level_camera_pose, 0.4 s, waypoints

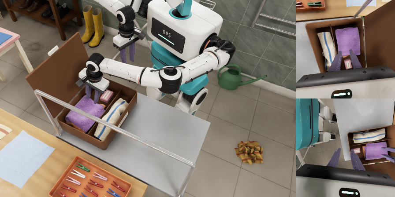R -70 793 838, 0 100 0, -70 0 -71, 41. L -238 889 672, -21 98 4, -87 -21 44, 32. Base. Camera 1066, 3 79 61, 100 -4 0
R482698460500600500430500429041 L440722418479598504413479544032 B500500500

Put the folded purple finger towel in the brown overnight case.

R482698460500600500430500428041 L436730424470595508416469544016
